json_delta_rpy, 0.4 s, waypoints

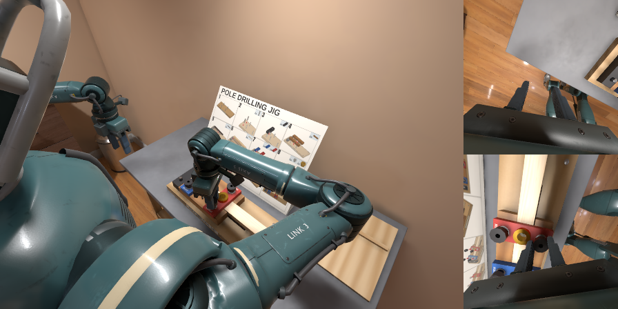R 351 -70 94, 0 -1 -100, -98 -20 0, 27. L 364 305 143, -1 0 -100, 1 -100 0, 47. Base. Camera 35 -318 618, 65 37 -66, 48 -88 -2

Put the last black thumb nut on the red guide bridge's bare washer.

{"right": {"position": {"x": 0.7, "y": 1.9, "z": -1.0}, "rotation": {"roll": 1.0, "pitch": -0.3, "yaw": -50.3}, "grip": 0.00}, "left": {"position": {"x": 0.0, "y": 0.3, "z": -0.2}}, "base": {"forward": 0.0, "left": -0.1, "turn_left": 0.0}}
